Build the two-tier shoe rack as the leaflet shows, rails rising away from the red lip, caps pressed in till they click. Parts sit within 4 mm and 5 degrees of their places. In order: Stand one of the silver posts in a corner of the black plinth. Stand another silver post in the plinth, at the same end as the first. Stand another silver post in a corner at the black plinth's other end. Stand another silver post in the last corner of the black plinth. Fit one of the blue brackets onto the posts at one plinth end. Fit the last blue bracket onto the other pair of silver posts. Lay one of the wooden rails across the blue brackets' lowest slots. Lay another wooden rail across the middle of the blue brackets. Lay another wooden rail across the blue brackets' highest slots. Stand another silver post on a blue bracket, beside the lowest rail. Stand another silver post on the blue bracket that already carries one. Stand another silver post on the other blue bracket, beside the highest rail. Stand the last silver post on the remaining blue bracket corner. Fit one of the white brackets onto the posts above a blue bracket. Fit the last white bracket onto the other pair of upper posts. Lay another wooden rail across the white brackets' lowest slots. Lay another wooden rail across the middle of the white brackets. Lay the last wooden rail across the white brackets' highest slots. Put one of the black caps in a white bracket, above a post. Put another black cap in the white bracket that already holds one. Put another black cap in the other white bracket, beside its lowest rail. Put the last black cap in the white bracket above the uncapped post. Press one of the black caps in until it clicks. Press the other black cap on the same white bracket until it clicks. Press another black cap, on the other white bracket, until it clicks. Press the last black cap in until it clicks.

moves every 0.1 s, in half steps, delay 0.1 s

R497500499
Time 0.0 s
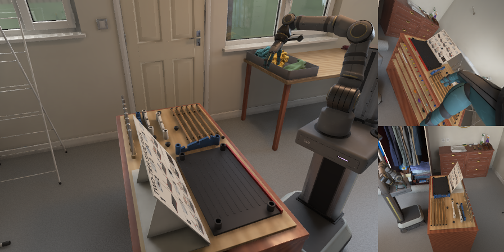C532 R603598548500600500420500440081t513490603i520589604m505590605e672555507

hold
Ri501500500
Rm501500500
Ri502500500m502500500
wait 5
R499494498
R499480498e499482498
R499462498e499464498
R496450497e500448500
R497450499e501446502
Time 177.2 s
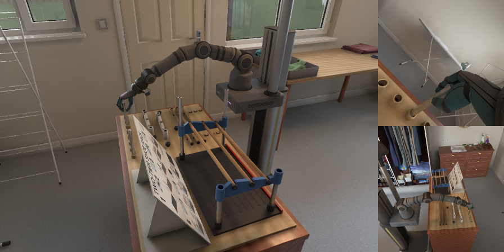C532 R412649534480598494406479471009t514531603i519553603m503552601e514583576

R522406480500496500500
R541394462500494500500
R559396448500494500500
R573404435500494500500
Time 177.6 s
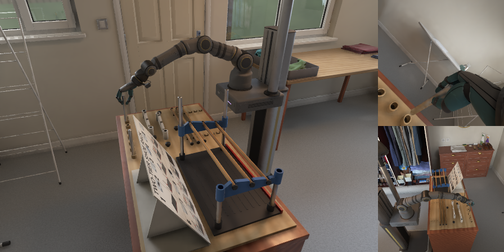C532 R414636532480598494407479470009t514531603i519552603m503552601e516576577

R577408431500492500500
R580412427500492500500
R582414426500492500500
R583418423500492500500
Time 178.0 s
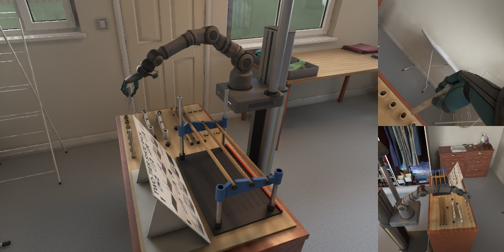C532 R426622521480598493408479466009t514531603i519552603m503552601e525564574

R584420425
R584424423500492500500
R584428423
R580448427499492498500
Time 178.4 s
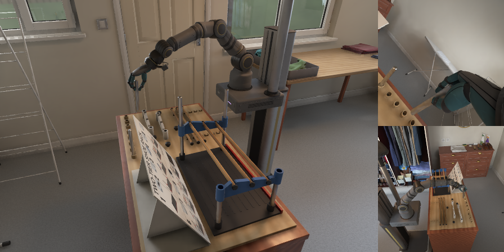C532 R439609509480598493410479463009t514531603i519552603m503552601e533557571

R571468436
R549486458
R525494479500498500500
R508498494
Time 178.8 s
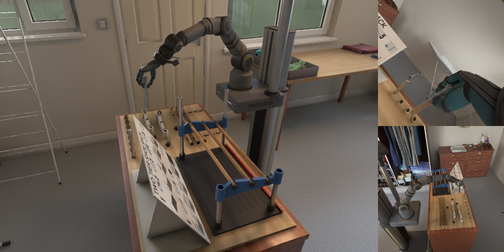C532 R451602498481598492411479460009t514531603i519552603m503552601e539554568

hold
hold
hold
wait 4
B500502500
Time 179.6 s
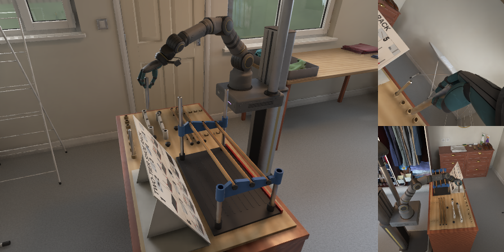C532 R452602497481598492411479460009t514531603i519552603m503552601e540554568

B500510500
B500520500
R499500498 B500532500
B501542501
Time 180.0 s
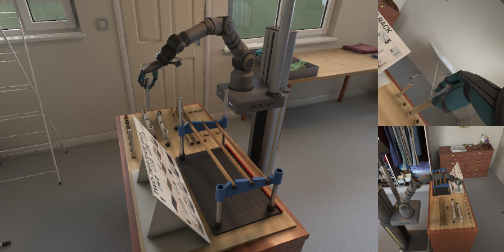C532 R453602493481598492411479460009t514531603i519552603m503552601e541554565

B501552501
B501559501
B500565501
B500570501
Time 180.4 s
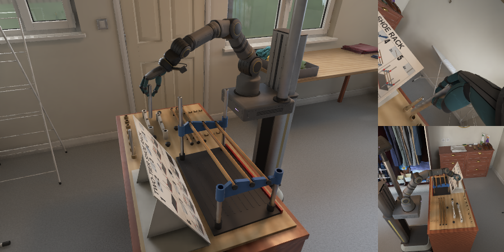C532 R459602472481598492411479459009t514531603i519552603m503552601e546554546

B501573501
B501574501
B501572501
B500569501
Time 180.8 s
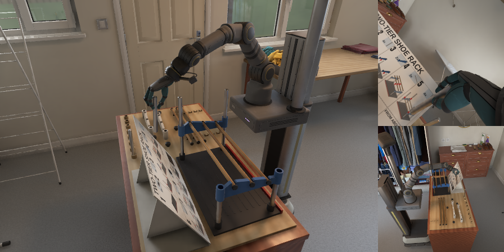C532 R467602443481598492411479459009t514531603i519552603m503552601e554554518

B501564501
B501558500
B501551500
B500541500
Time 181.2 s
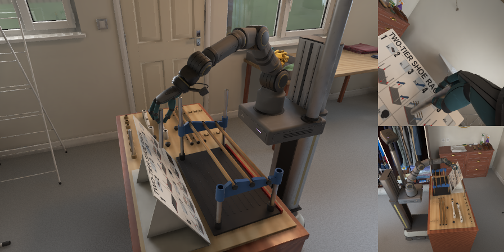C532 R474602419481598492411479459009t514531603i519552603m503552601e561554493

B500531501
B500520501
hold
hold
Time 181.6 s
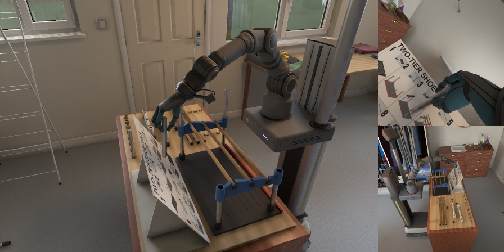C532 R478602407481598492411479459009t514531603i519552603m503552601e565553480

hold
hold
hold
hold
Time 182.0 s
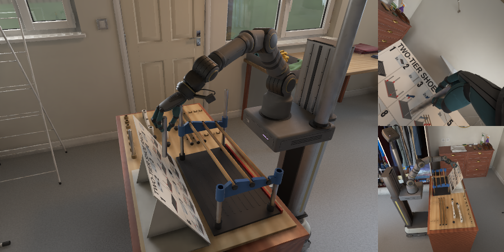C532 R478602408481598492411479459009t514531603i519552603m503552601e565554480

hold
R516492488500498500500
R535484472500496500500
R562474449500494500500
R581468433500494500500
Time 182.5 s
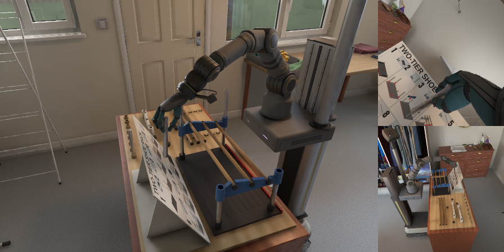C532 R480602406481598491412479458009t514531603i519552603m503552601e566553479

R592466424500492500500
R598466418500492500500
R601466416500490500500
R601468415500490500500
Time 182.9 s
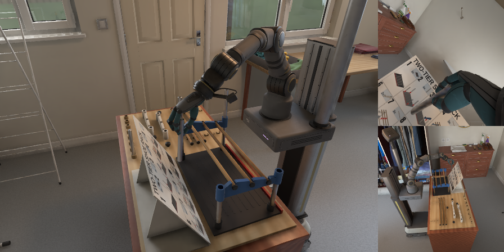C532 R493597395481598491413479455009t514531603i519552603m503552601e571552476

R600474417500490500500
R596482419500492500500
R581492433499492498500
R564502448
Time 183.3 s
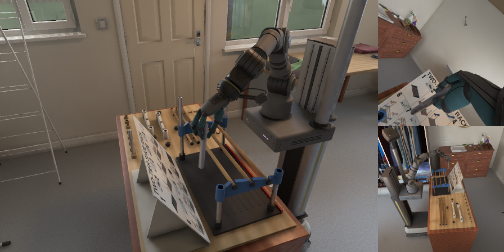C532 R509593381481598490416479450009t514531603i519552603m503552601e575553471

R538510468498496501500
R521514483
R510512493498498501500
hold
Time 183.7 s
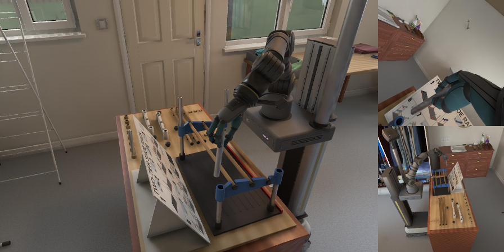C532 R517594374482598489417479448009t514531603i519552603m503552601e578554467

hold
hold
hold
R501520506503500492500
R504542509506500486500
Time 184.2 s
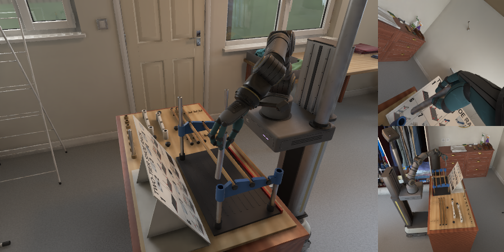C532 R518595374482598489417478448009t514531603i519552603m503552601e578554467

R503556510505500484500
R502554508
R500540504502500495500
R499528503501500497500
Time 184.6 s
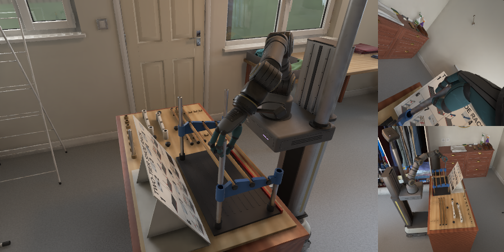C532 R519602375488599491416485447009t514531603i519552603m503552601e576555467

R499516503
hold
hold
hold
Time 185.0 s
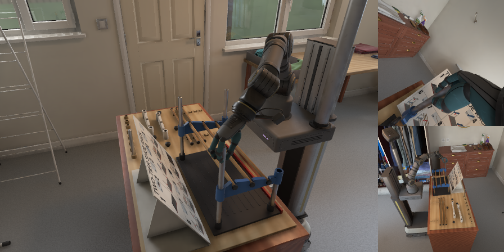C532 R519606375489599492416487447009t514531603i519552603m503552601e576556466

hold
R499516503
R499528503
R499530503
hold
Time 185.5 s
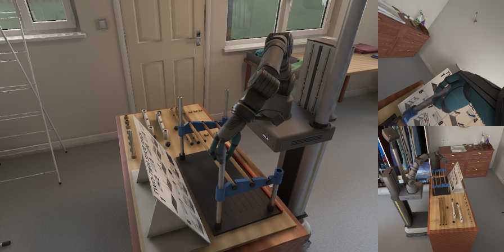C532 R519608375489599492416487447009t514531603i519552603m503552601e576556466

hold
hold
hold
Rt500506498i500497499m500498499
R498496501t500502500i500499500m500499500
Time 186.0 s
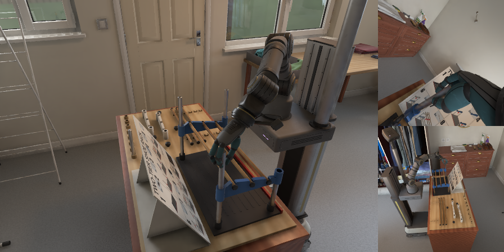C532 R519610375489599492416487447009t514530603i519552603m503552601e576556466

R498492501t500499500i500501500m500501500
R499484503t500499500
R499468503t500499500i500502500m500502500
R497448504t500498500i500503500m500503500
R492420511500502500500t500492500i500507501m500507501
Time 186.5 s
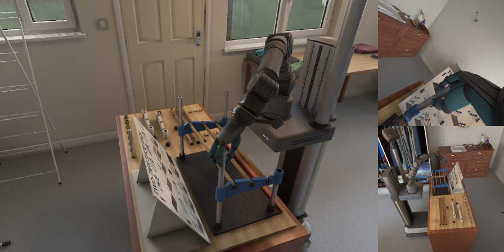C532 R519608375489599492416487447012t514528604i519554603m503553601e576556466

R482402522t499486500i500510501m501511503
R457408548500504500500i500508501m502510503
R433430576498506501500m502506503
R412456597499506503500t500496501
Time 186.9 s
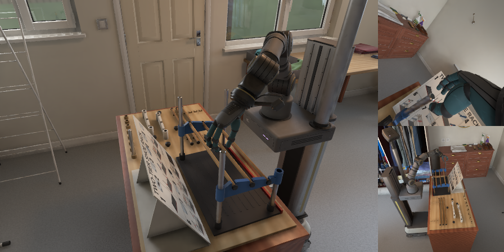C532 R516595377489599492416487448033t513517604i519563604m504564604e576554468

R404474608499508503500
R400486610t500499500
R400494610501508502500i501501501
R398500610501508502500
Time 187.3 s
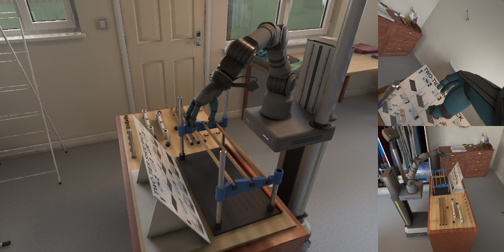C532 R502589393488599492414485451039t513513605i519565605m505566605e574550477

R400502610499508503500
R399506612499508503500
R401510611499508503500
R401514611499508503500
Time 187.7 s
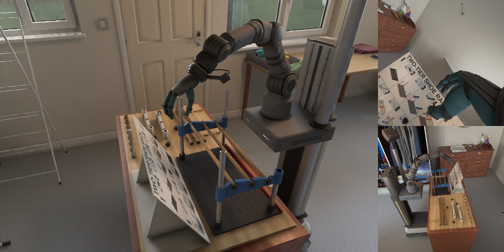C532 R487590410486599492412484455040t513513604i520566606m505566605e570549483

R400516610501508502500
R400520610501508502500
R400522610499506503500
R402526609499506503500
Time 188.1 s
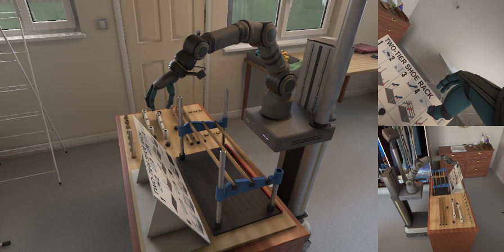C532 R471592427485599493410483459040t513513604i520566606m505566605e565550488

R402528609499508503500
R404534608499508503500
R405540605499508503500
R406546604499508503500
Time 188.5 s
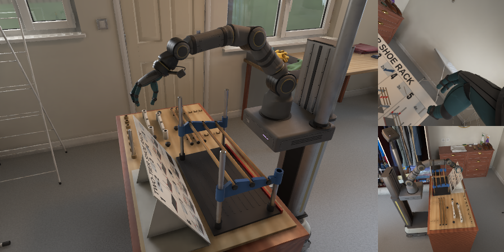C532 R456596444484598493409482462040t513513604i520566606m505566605e557555493

R407554602499508503500
R412566597499508503500
R419580589
R439600570499506503500
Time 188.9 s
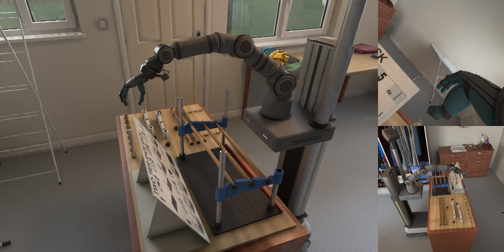C532 R441605460482598493408481466040t513513604i520566606m505566605e548564498

R458614550499508503500
R478610527
R490594512501506502500
R497568504501504502500
